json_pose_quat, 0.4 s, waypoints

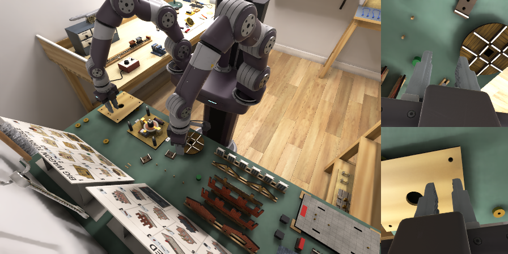R 404 -344 846, 0 1 -100, 100 1 0, 23. L 416 90 892, 0 0 -100, -92 -39 0, 34. Base. Camera 731 349 1508, -52 -36 -77, -58 82 1
{"right": {"position": [0.404, -0.344, 0.846], "rotation": [0.006, -0.702, -0.712, -0.005], "gripper": 0.023}, "left": {"position": [0.416, 0.090, 0.892], "rotation": [0.001, 0.835, -0.551, -0.003], "gripper": 0.034}, "base": [0.000, 0.000, 0.000]}

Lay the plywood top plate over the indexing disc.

{"right": {"position": [0.419, -0.385, 0.846], "rotation": [-0.001, -0.706, -0.708, -0.005]}, "left": {"position": [0.416, 0.091, 0.892], "rotation": [-0.001, 0.836, -0.548, -0.002]}}
